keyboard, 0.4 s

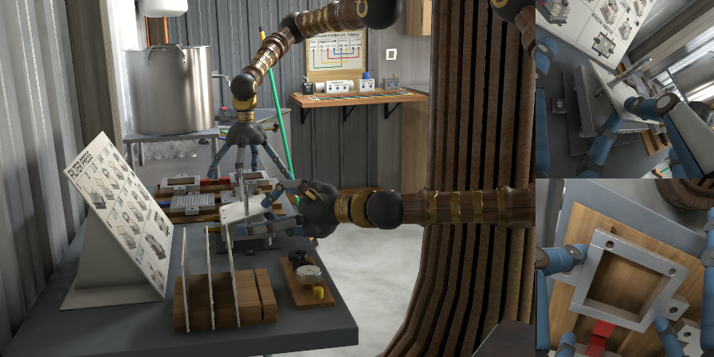R -81 444 1731, 0 100 0, -25 0 -97, 123, tips 0 -72 179, 130 0 170, 0 71 179, -128 0 171. L -14 392 1221, -84 13 53, -18 -98 -3, 5, tips 0 13 178, 117 0 177, 0 -12 178, -117 0 177. Base. Camera 484, -1 25 97, 100 4 0

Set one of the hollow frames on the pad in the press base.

R> r21 x15 index -3 0 2 ring 8 0 3 L> z9 index 22 0 -15 middle 0 -1 2 ring -21 0 -15
